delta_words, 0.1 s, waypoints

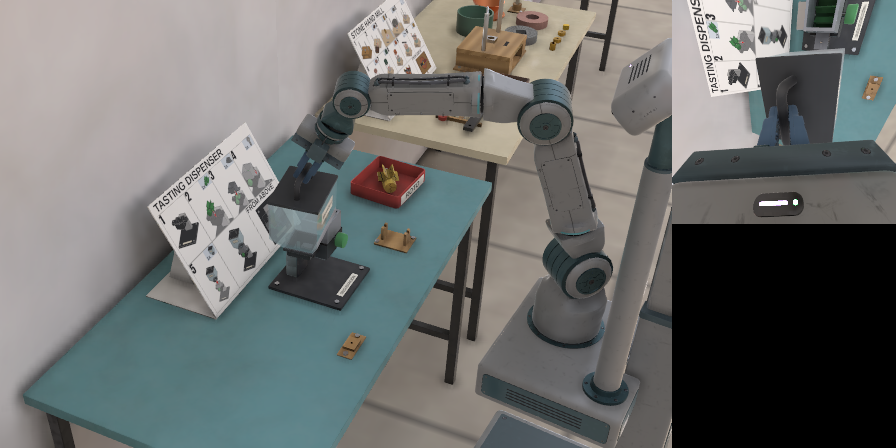R -62 949 1533, -43 88 17, 85 47 -24, 11. Base. Camera 2092, 0 57 82, 100 0 0

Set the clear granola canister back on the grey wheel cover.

R right 15 up 40 away 42 cw 1 close 11 B500500500
